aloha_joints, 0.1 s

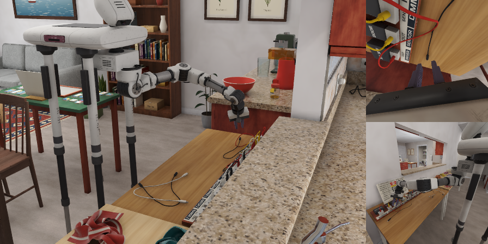R joints -74 96 107 88 -71 -84 39, 706 394 839, -6 45 -89, -84 -50 -20, 24. Torso joints 629. Base. Camera 1321 -1523 1564, -43 84 -33, 89 45 -1
[-1.286, 1.669, 1.860, 1.541, -1.235, -1.473, 0.680, 0.21, 0.629, 0.000, 0.000, 0.000]

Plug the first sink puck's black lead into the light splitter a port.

[-1.216, 1.646, 1.986, 1.440, -1.133, -1.477, 0.831, 0.21, 0.634, 0.000, 0.000, 0.000]
